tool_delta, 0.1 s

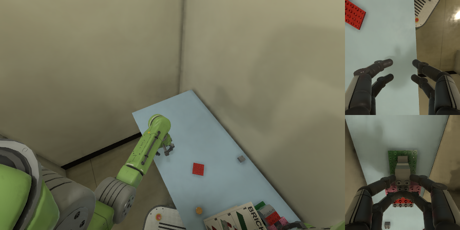R 485 827 -23, -3 100 8, -89 1 -45, 25, tips 19 -19 146, 18 21 146, -18 5 141, -18 -5 141. L -54 806 345, 0 100 0, -94 0 -34, 40, tips 19 28 146, 18 -28 146, -18 -27 146, -18 28 146. Base. Camera 933, 0 81 58, 100 0 0

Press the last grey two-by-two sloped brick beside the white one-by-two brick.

R499505514499500500485t500526488i500462481m500481489r500519489 L500500500t500500500i500499500m500500500r500500500 B500500500
